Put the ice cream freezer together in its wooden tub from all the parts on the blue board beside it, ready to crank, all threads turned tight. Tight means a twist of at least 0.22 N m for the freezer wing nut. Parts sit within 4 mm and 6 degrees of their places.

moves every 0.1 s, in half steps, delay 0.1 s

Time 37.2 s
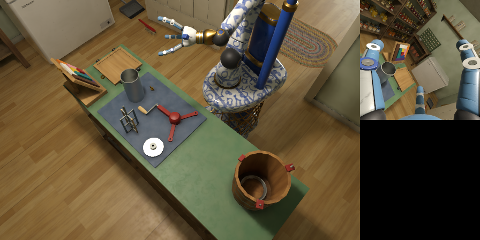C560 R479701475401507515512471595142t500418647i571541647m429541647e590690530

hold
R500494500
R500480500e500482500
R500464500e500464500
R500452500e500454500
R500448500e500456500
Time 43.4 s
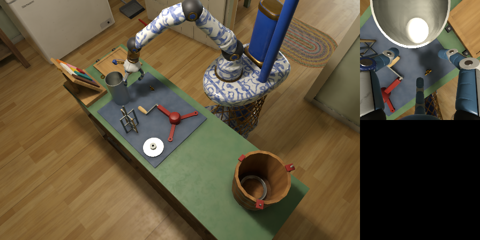C560 R424782485472596498542514590082t500447647i541523647m459524647e510680490

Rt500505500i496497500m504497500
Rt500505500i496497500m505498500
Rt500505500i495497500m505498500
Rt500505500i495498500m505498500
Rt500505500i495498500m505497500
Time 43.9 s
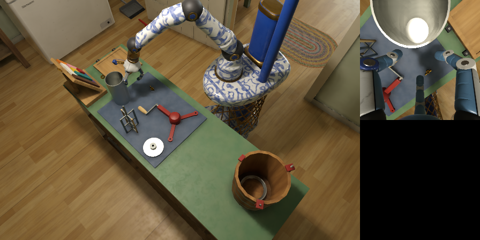C560 R424782485472596498542514590067t500454647i535520647m465520647e510680490

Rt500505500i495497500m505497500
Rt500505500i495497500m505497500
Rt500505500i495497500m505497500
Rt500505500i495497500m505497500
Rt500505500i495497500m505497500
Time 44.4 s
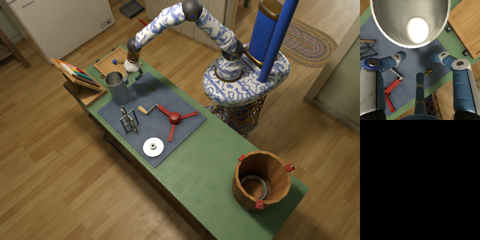C560 R424782485472596498542514590051t500462647i527516647m473516647e510680490

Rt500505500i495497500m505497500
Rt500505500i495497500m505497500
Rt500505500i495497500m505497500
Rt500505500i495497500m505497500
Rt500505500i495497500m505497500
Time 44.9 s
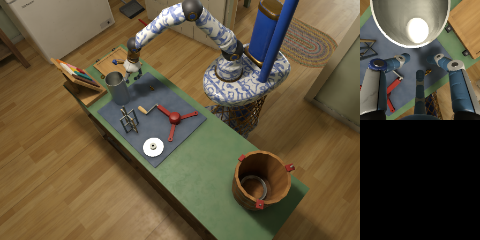C560 R424782485472596498542514590034t500470647i520512647m480512647e510680490

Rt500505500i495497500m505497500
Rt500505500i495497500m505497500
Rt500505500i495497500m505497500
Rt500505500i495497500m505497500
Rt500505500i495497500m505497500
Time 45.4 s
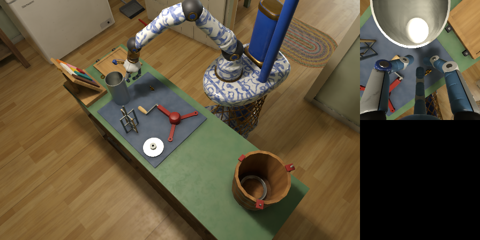C560 R424782485472596498542514590018t500478647i513507647m487508647e510680490

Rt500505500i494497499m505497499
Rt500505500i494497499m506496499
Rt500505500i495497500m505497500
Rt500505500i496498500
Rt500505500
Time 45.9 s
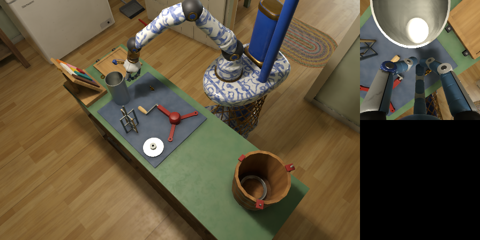C560 R424782485472596498542514590003t500486647i507503648m493503648e510680490

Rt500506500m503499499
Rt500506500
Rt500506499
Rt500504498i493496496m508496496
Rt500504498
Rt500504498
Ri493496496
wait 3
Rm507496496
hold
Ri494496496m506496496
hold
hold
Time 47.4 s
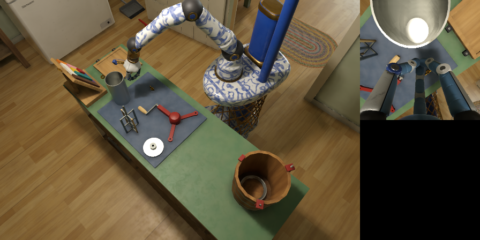C560 R424782485472596498542514590000t500492647i506503648m494503648e510680490

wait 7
Ri495496496
hold
Rm505496496
hold
hold
hold
hold
hold
hold
Rt500504498
hold
Rm505497497
Ri495497497
R500496500t500502498i496497497
R500476500t500485504i512506504m489506504
R500452500t500455507i543524507m457524507
R500430500t500435501i562536500m438536500e527480509
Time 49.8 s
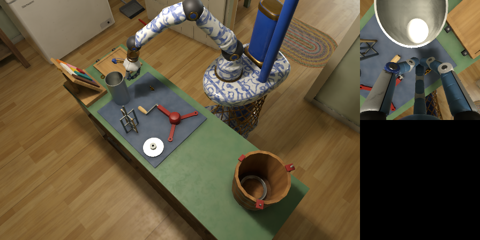C560 R424779485472596498542514590013t500483650i512506649m488506649e511679490

R498414501t500449496i552531494m447531494
R498408501t500467492m470517492
R500410500i511507495m489507495
R500422500
R498438501
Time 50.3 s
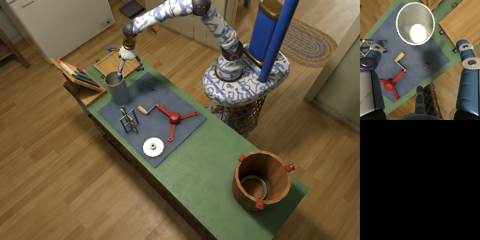C560 R424757485472596498542514590142t500417647i571541647m429541647e518674492

R491462500t500501500
R480482496500498500500i499500500
R461494492m501500500
R443498487
R430502484499498503500
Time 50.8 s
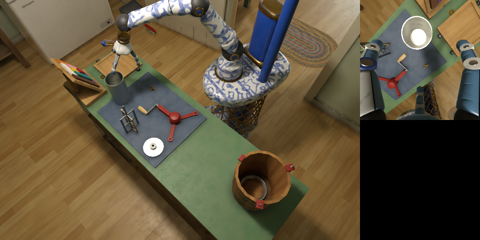C560 R418749484472596498541514590142t500418646i571541646m429541647e517675491

R428502484
R440500486
R455500490499498503500
R477500493
R493500499
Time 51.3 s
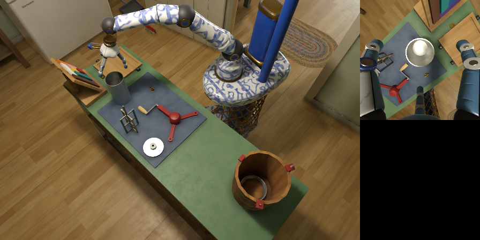C560 R403750481471596497540515591142t500418646i571541646m429541647e503687489

hold
R500498500501500502500
R500502500t500504500i497498500m502499500
R500520500t500506500i495497500m504497500
R501540502t500505500
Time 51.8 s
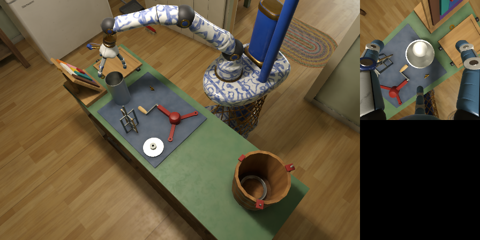C560 R402750481470595497539515591142t500420646i568540647m431540647e502687489

R498562501t500504500i497498500m504498500
R498574501500502500500t500503502i495497502m505497502
R500580500t500514503i481489504m519489504
R501578502t500501500i498499500m501499500e489512505
R501572502501500502500t500508501i488493501m512493501e487514506
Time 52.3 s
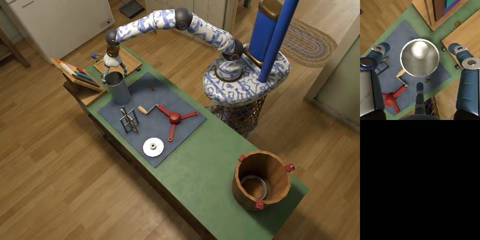C560 R402768481471596498540515590115t500432649i555532649m444532650e500689489

R500564500t500494498i507504497m493504497
R499550498t500501498i502501497m499501497
R500536500t500502498i502501498
R501520502t500507499i498499499m501499499
Rt500506501i495497501m505497501
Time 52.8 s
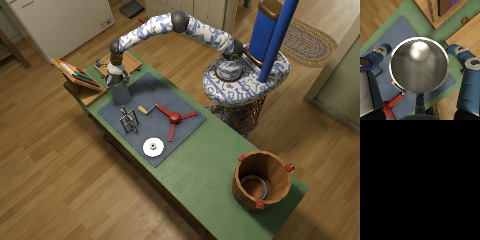C560 R402782481470595498540515590116t500433647i556533647m443533647e497693489

Rt500516501i481489501m519489501
Rt500502500i497498500m504498500
Rt500496499m499501499
Rt500509500i485491499m516491499
Rt500525499i467481494m534481495
Rt500533496i458476488m543475489
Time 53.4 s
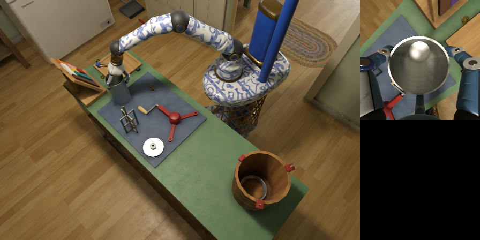C560 R402782481470595498540515590102t500439647i550529647m448530647e497693489

hold
Ri459475488
hold
Rm542475489
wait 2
R502472499
R503442496
R515414489499498503500
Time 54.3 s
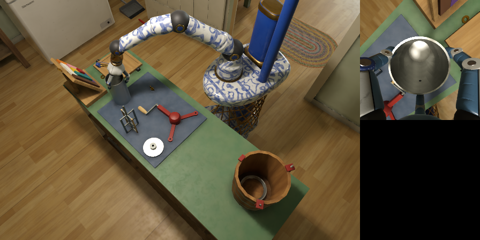C560 R402781481471596498540514590099t500442647i548529647m450530647e497693489

R530402479500494500500
R544398468500488500500
R553404462500484500500
R561410455500482500500
R566414453499480498500
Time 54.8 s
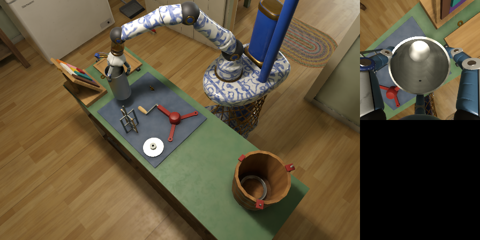C560 R410757475469595496533515593098t500443647i548529647m450530647e509681488

R569418449499480498500
R572422446499480498500
R575428444499478498500
R577430443499478498500
R577432443501478497500
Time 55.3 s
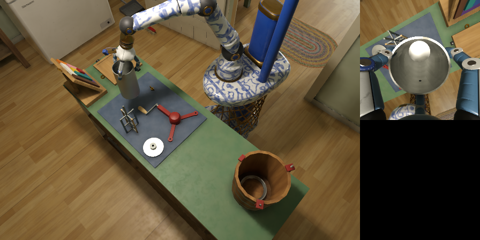C560 R429736461471595490515515598098t500443647i548529647m450530647e526670487

R578436441502476499500
R580440440500476500500
R582442439499476498500
R582444439499474498500
R581446437499474498500
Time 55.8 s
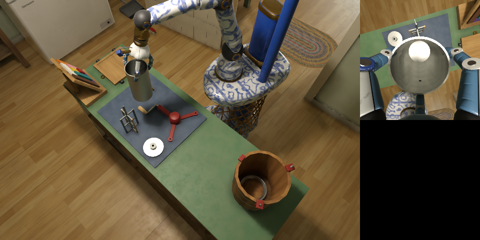C560 R449720445473595485495514599098t500443647i548529647m450530647e541665487

R584448435499474498500
R586452434499474498500m542476489
R586456434500474500500
R586458434500474500500
R588460434499474498500
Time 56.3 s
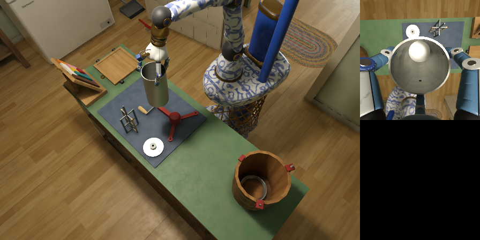C560 R471708428477595479472514595098t500443647i548529647m450530647e551663488

R588464434501476497500
R588466434499476498500
R590470433499474498500
R590472433500474500500
R589478431500476500500
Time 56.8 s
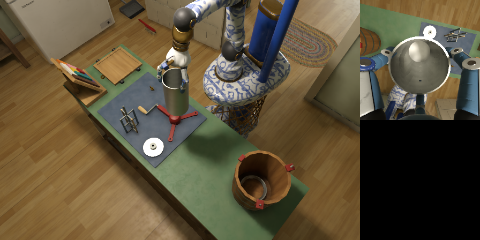C560 R495699410483595475451514586098t500443647i548529647m450530647e555662486

R589482431499476498500
R592486432499476498500
R589492431499476498500
R591498430499478498500
R591504430497478499500
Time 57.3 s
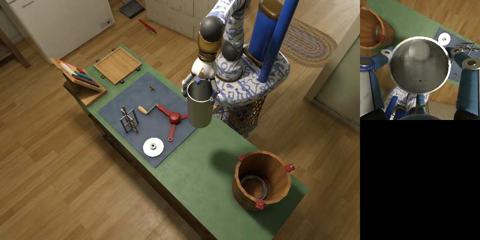C560 R519695392489596473434513574098t500443647i548529647m450530647e553663480

R590510433498478501500e485512460
R590518433498478501500
R585526433499480498500
R584538435499482498500
R582548439499482498500
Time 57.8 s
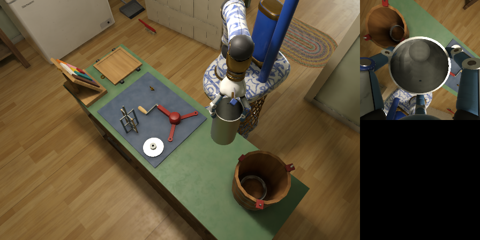C560 R542699373494596471421513560098t500443647i548529647m450530647e550667468

R571558448497484499500
R557562457497488499500
R537554471
R521542483
R508522494
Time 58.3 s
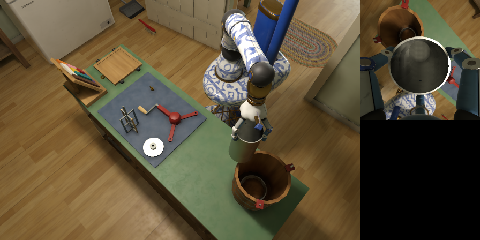C560 R559714360498595470414514550098t500443647i548529647m450530647e550671458

R502506499
R499498503500498500500
hold
hold
hold
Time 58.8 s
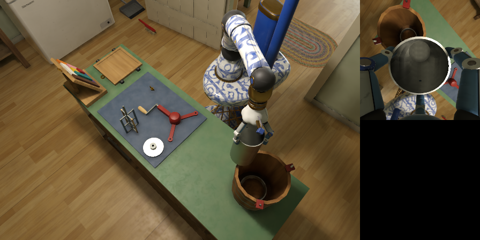C560 R561717359498595470414514549098t500443647i548529647m450530647e550671457

hold
B500502500
B498508500
B496517500
B494525500
B493530499
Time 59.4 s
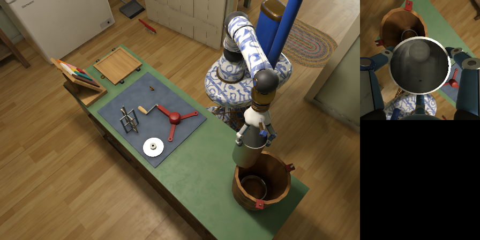C560 R564717356498595470414514549098t500443647i548529647m450530647e553671455

B492534499
Ri459473487 B492536500
B492535500
B493532499
B494526499
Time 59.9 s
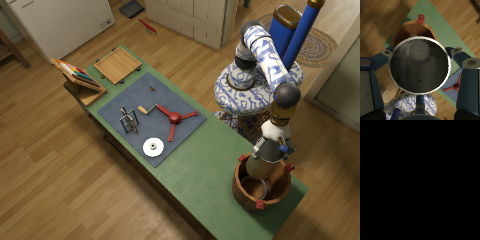C560 R577717343498595470414514549098t500443647i548529647m450530647e565671442

B496518500
B498509500
hold
hold
hold
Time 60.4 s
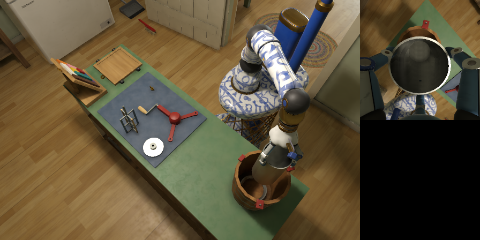C560 R581717338498595470414514549098t500443647i548529647m450530647e571671437

hold
R499524498
R500554496
R500580496502500499500
R501596497
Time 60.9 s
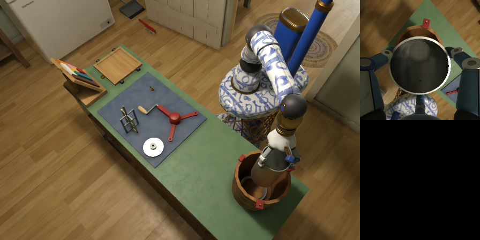C560 R581725337498596470414514550098t500443647i548529647m450530647e571671437

R501606497502500499500
R502608499
R501610502
R499610503
R499604503e484520472
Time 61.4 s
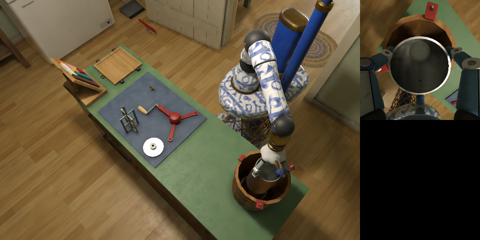C560 R581754337499596472414513550098t500442647i548529647m450530647e569673433

R501596502
R501576502
R501554502
R501536502
R501526502
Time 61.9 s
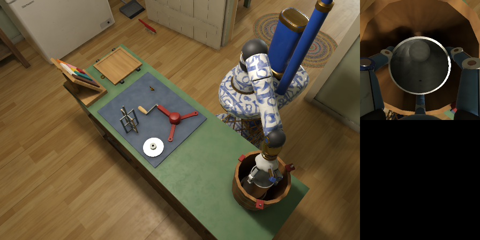C560 R581775337499596472414513550098t500443647i548529647m450530647e567678426

R501522502
R500520500
R500512500
hold
hold
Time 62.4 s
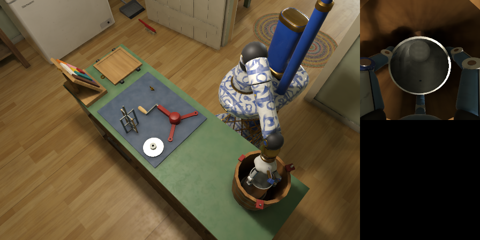C560 R581780337499596471414514550100t500441647i550529647m450530647e567680424

Rt500522499i468480493m532482494
Rt500508500i489493500m511494500
R499500503t500499500i501500500m499500500
R499498503t500499500i501500500m499500500
Rt500499500i501501500m499501500
R501496502t500499500i501501500m498501500
Rt500495500i504503500m495503500
Rt500491500i507504500m493503500
R500498500t500494500m495502500
hold
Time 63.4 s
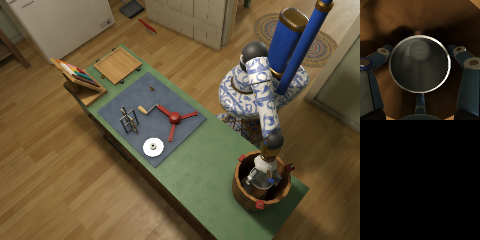C560 R581780337499596472414514550113t500435647i555532647m444533647e567680424

hold
hold
R500474500
R500444500
R498418501
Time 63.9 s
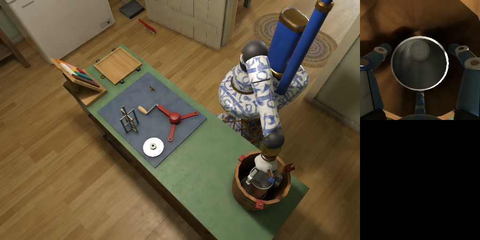C560 R581776337499596472414514550119t500432647i558534647m442534647e567679425

R498406501t500505500i499499500m501499500
R496408500t500511500i494496500m506496500
R489420505t500513500i491494500m509494500
R468428516502504499500i491495500m509494500
R444436531500508500500i491495500m509495500e490478545
